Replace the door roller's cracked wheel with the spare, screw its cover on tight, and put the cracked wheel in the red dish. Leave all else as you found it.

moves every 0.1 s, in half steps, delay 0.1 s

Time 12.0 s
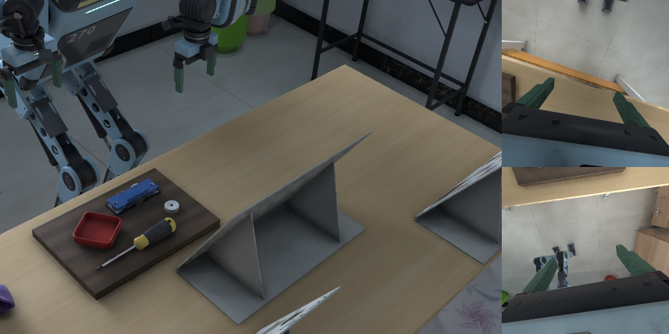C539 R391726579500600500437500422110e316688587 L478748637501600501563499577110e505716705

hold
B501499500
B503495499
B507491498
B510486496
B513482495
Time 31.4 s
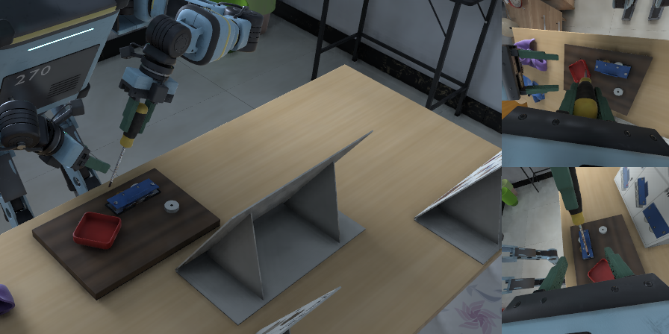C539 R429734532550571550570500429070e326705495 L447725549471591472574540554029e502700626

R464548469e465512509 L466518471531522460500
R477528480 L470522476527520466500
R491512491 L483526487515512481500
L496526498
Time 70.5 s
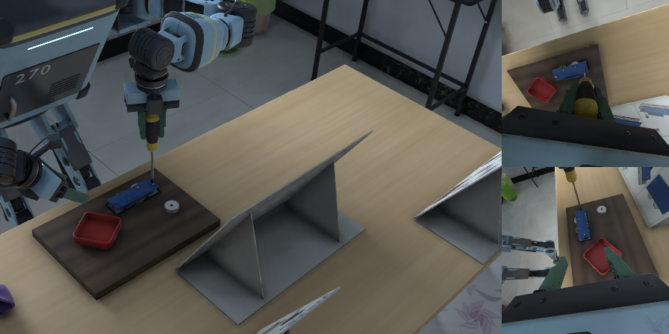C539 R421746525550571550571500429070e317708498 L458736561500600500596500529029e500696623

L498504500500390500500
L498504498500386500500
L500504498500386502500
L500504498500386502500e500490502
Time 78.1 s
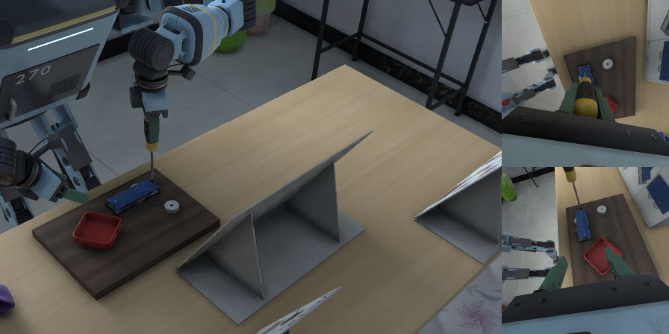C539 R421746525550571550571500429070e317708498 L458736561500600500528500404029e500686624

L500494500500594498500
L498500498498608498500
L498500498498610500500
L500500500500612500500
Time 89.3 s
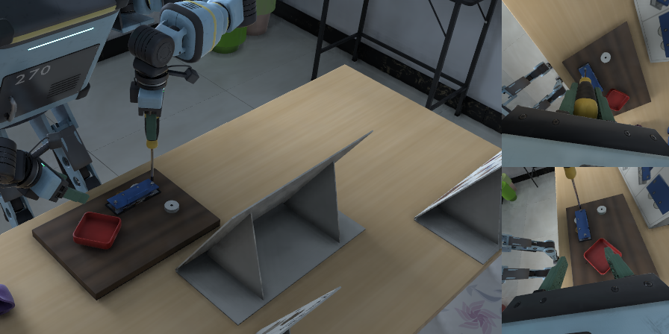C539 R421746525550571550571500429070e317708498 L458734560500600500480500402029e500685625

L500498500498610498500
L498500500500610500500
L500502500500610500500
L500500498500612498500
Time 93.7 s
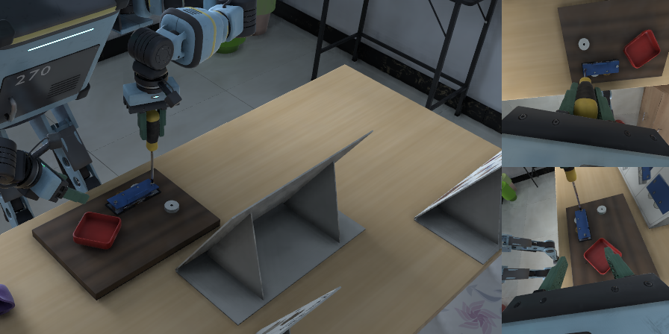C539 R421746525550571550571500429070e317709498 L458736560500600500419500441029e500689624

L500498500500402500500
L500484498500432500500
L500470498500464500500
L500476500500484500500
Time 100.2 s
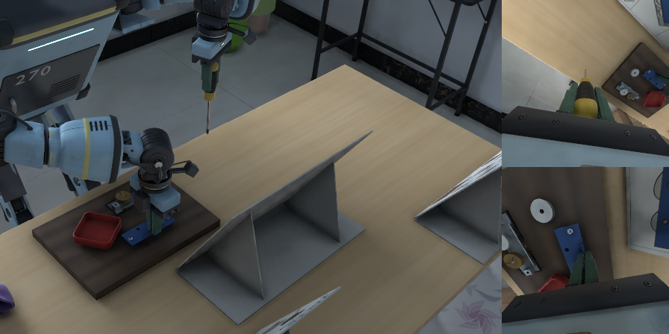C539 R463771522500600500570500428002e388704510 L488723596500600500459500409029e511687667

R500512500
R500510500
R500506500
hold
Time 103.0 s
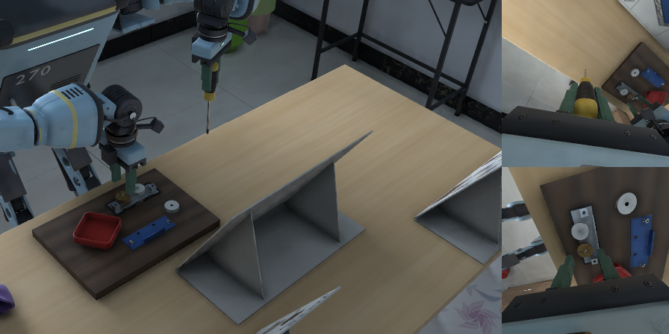C539 R441765551500600500570500428043e381699505 L488723596500600500459500409029e511687667

hold
hold
R500508498
R500518498
R500528500
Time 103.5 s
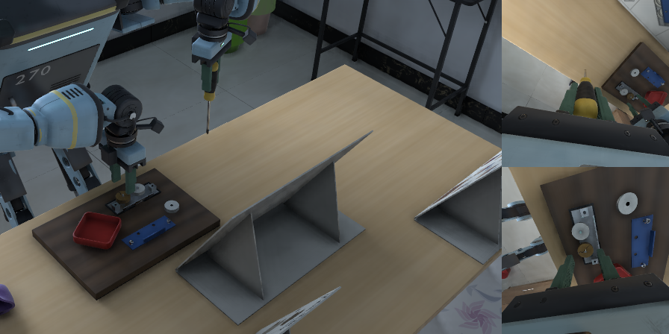C539 R441766550499600500570500428043e381700505 L488723596500600500459500409029e511687667

R498532500
R498530500
R500520500
R500510500
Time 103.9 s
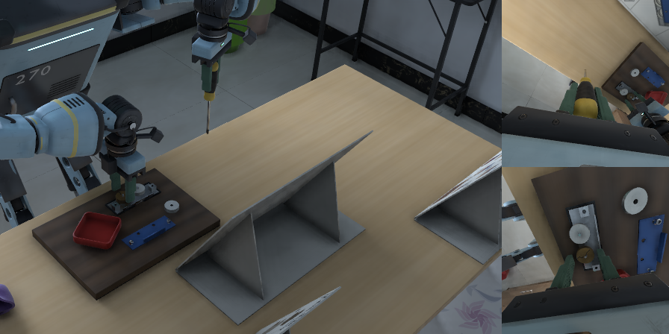C539 R441772550499600500570500428043e381704506 L488723596500600500459500409029e511687667

R500504500
hold
R500500500500500500493
hold
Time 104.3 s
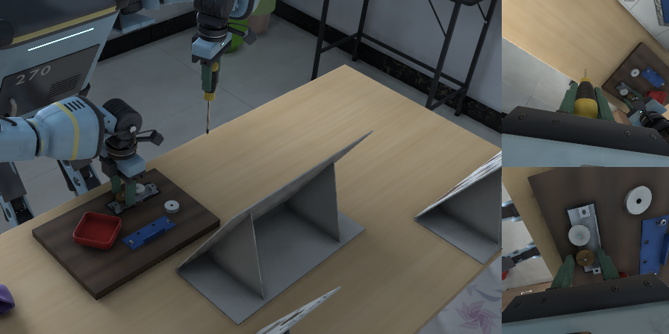C539 R441773550499600500570500428043e381704506 L488723596500600500459500409029e511687667

R500500500500500500493
R500500500500500500493
hold
R500500500500500500493
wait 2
R500492500
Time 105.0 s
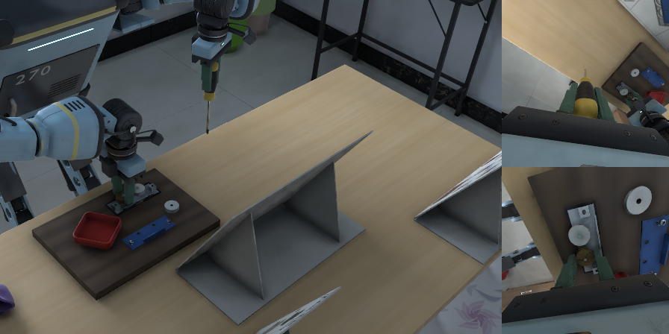C539 R441773550499600500570500428033e381704506 L488723596500600500459500409029e511687667

R500482500
R500478500
R500476500500504500500e500480500
R505472492500516500500
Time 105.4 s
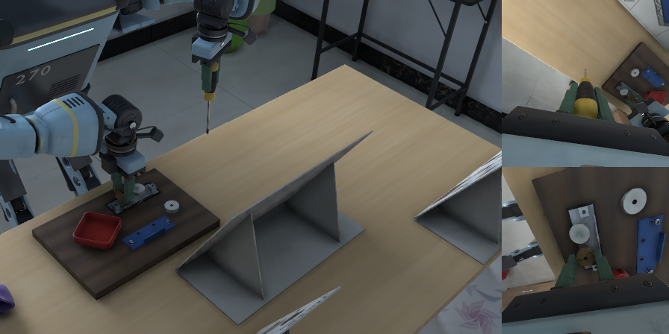C539 R441770550500600500570500428033e381702505 L488723596500600500459500409029e511687667

R512470481500532500500
R519482467500562500500
R526494454500588498500e500496500
R530502448500600498500e500498500
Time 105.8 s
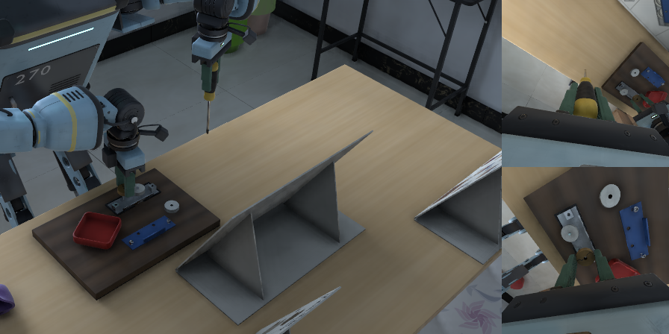C539 R444765546499600500548500412033e380699505 L488723596500600500459500409029e511687667

R530504450498596498500e504504502
R521520463498572500500e504512502
R512534477500544500500
R507536488500520500500
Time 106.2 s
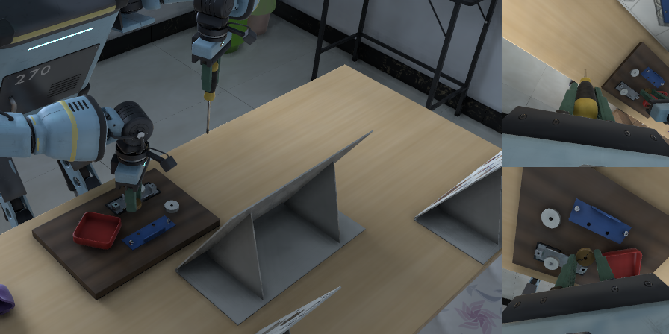C539 R450768535499600500478500402033e381701506 L488723596500600500459500409029e511687667

R502530496
R500522500
R500516502
R500508500
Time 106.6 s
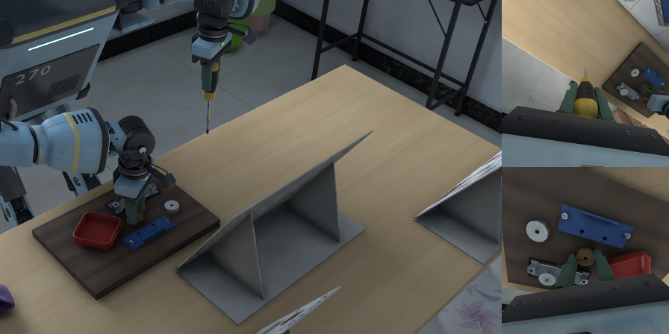C539 R450773534499600500473500404033e381704506 L488723596500600500459500409029e511687667

hold
hold
R500500500500500500514
R500500500500500500511
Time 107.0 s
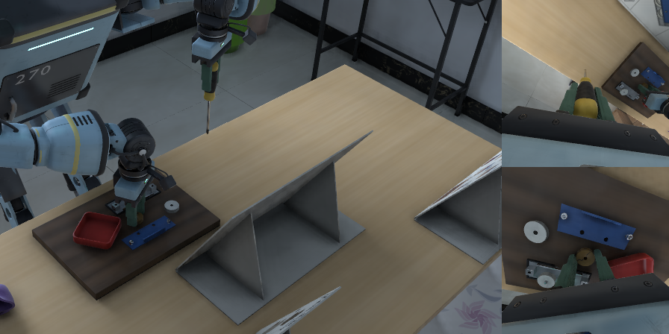C539 R451774534500600500473500404033e381705506 L488723596500600500459500409029e511687667

hold
hold
hold
hold
R500488500
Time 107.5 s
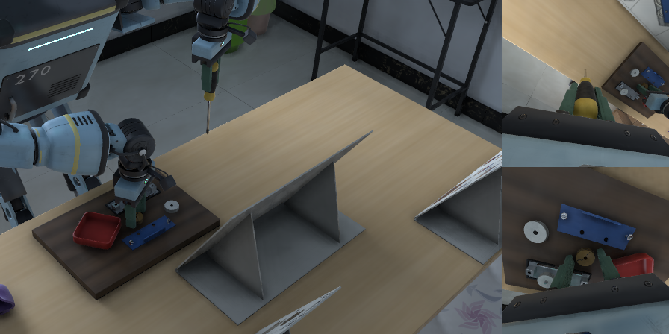C539 R450774534500600500473500404044e381705506 L488723596500600500459500409029e511687667

R502474502500498500504
R510462507500488500500
R519458512500472500500
R538472523500440500500e536482523
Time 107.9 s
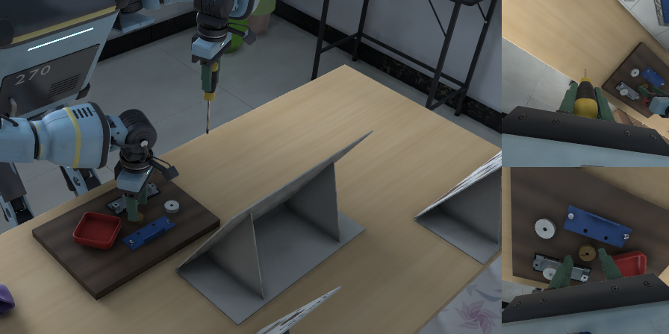C539 R452768535500600500480500402048e382702506 L488723596500600500459500409029e511687667

R558488535500410500500e553494536
R563500539500400502500e559506545
R561502537500402502500e555508546
R546502528500426500500e543504537
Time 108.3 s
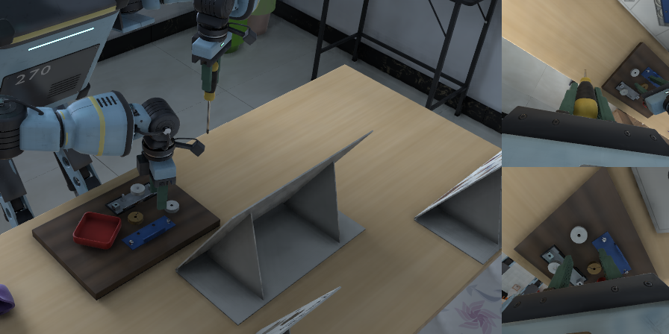C539 R466766544499600500552500415048e395701516 L488723596500600500459500409029e511687667

R529502518500454500500
R513500507500476500500
hold
R500500500
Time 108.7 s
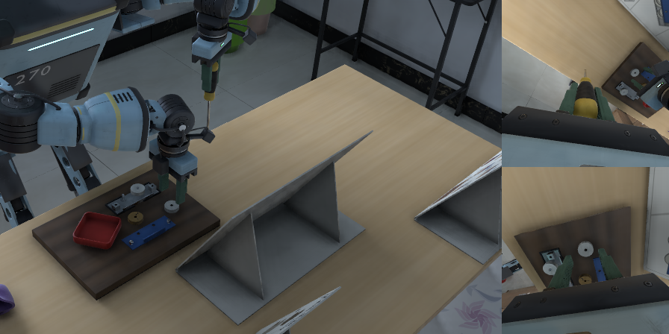C539 R470766546499600500570500429048e399702520 L488723596500600500459500409029e511687667

hold
hold
R500508500
R500518500
R500528500
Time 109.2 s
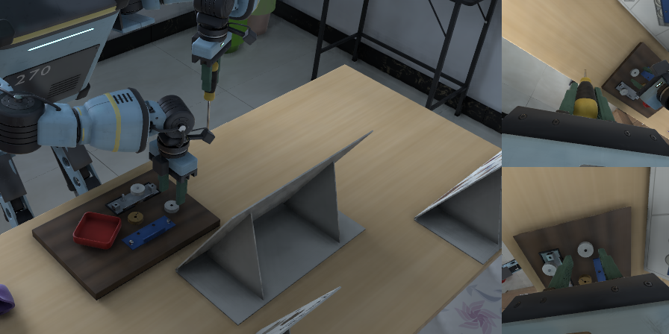C539 R470767546499600500570500428048e399702519 L488723596500600500459500409029e511687667

R500532500
R500528500
R500520500
hold
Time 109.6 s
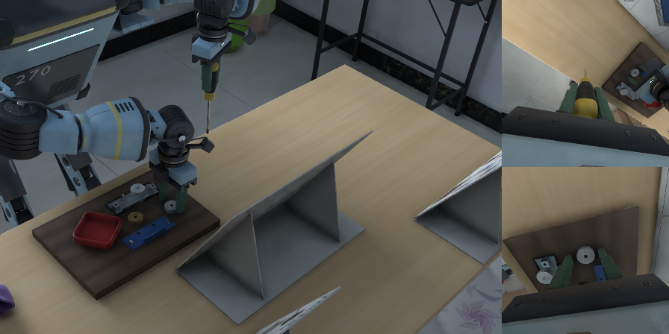C539 R470773546499600500570500428048e399706520 L488723596500600500459500409029e511687667

hold
R500500500
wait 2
R500500500500500500493
hold
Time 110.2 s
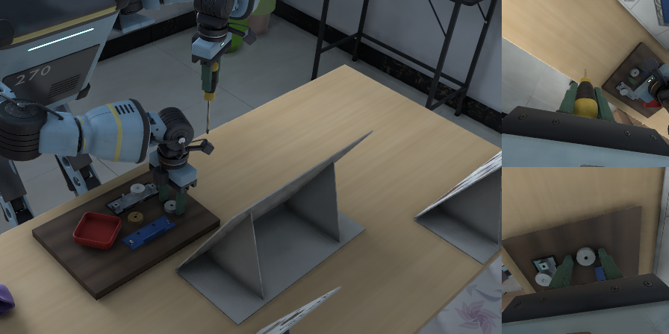C539 R470774546499600500570500428048e399707520 L488723596500600500459500409029e511687667

R500500500500500500493
R500500500500500500493
R500500500500500500493
R500500500500500500493
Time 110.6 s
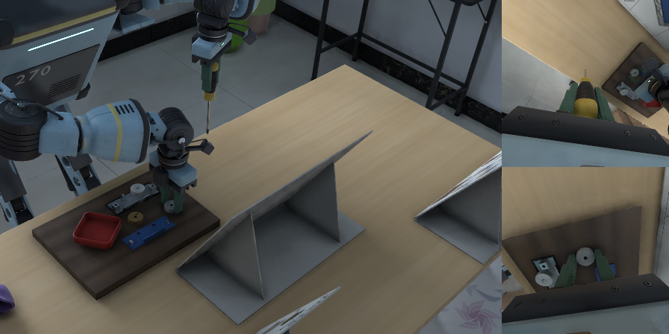C539 R470774546499600500570500428034e399707520 L488723596500600500459500409029e511687667

hold
R500500500500500500493
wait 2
R500490500
R498478500
R494462502
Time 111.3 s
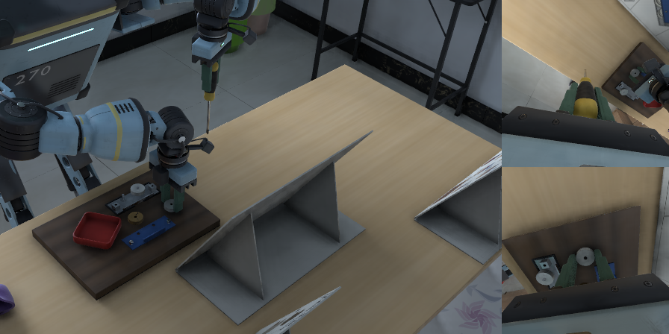C539 R470773546500600500570500428033e399706520 L488723596500600500459500409029e511687667

R486456503e491470489
R463468505
R439486507
R427496510
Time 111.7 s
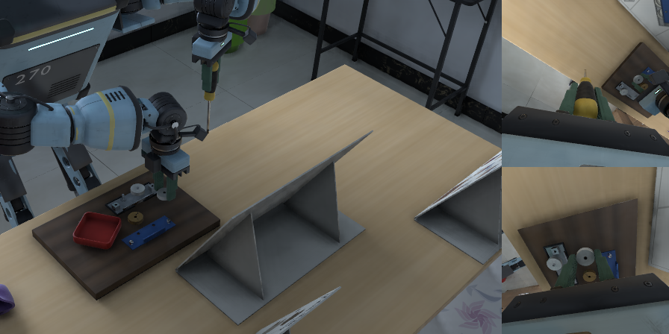C539 R462765547500600500570500428033e393701514 L488723596500600500459500409029e511687667

R425498512
R427500512e452490466
R433500511500500500500
R449504508
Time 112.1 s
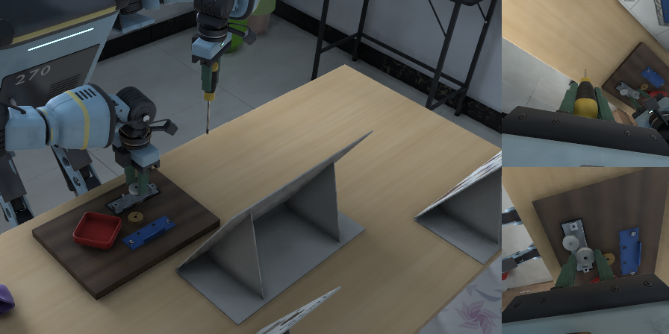C539 R445765550500600499570499428033e383699507 L488723596500600500459500409029e511687667

R468510504
R486514503
R496516502
hold
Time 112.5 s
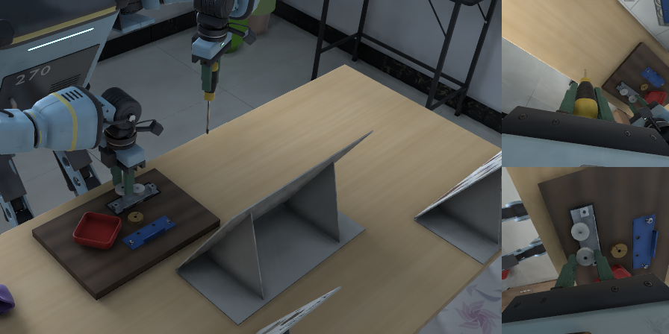C539 R441767550500600500570500428033e380700505 L488723596500600500459500409029e511687667

R500504500
hold
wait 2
R502504500
R502508498
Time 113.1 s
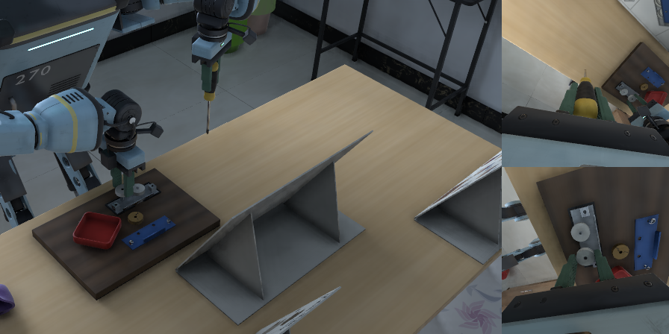C539 R441768550500600500570500428033e381701505 L488723596500600500459500409029e511687667

R500508498
R500508500
R500512500
R500514500
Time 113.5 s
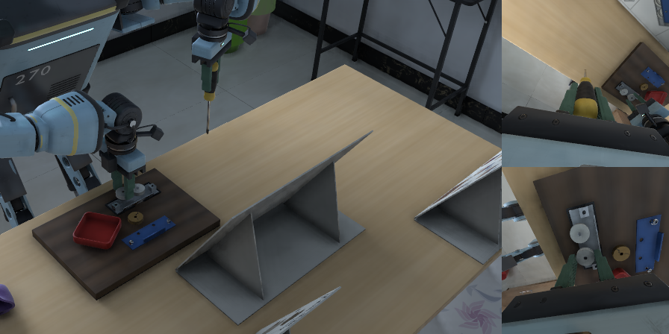C539 R441771550500600500570500428033e381702506 L488723596500600500459500409029e511687667

R500512500
R500512500
hold
hold
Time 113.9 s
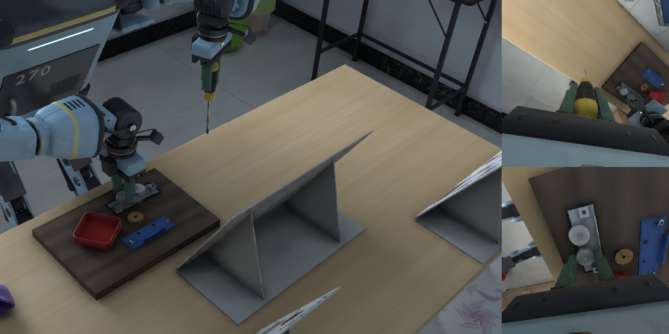C539 R441773550500600500570500428033e381704506 L488723596500600500459500409029e511687667

hold
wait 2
R500500500500500500514
R500500500500500500509
hold
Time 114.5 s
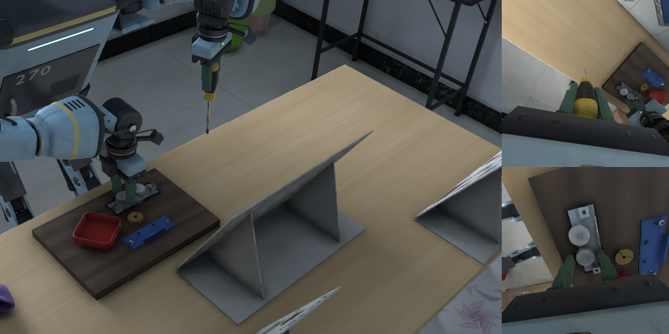C539 R441773550500600500570500428047e381704506 L488723596500600500459500409029e511687667

hold
hold
hold
R500490500
R500476498500500500483
